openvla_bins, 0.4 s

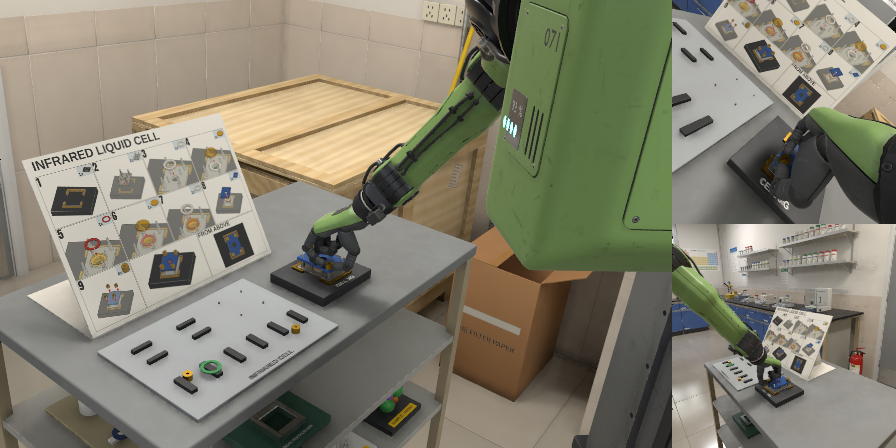R -12 84 1268, -7 90 43, -91 -24 35, 7, tips 19 31 106, 18 63 108, 7 44 69, -10 42 62. Base. Camera 658, 7 -90 -42

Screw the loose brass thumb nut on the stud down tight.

128 128 128 128 128 128 6 120 131 129 135 125 128 128 128 128 128 128 128 128 128 128
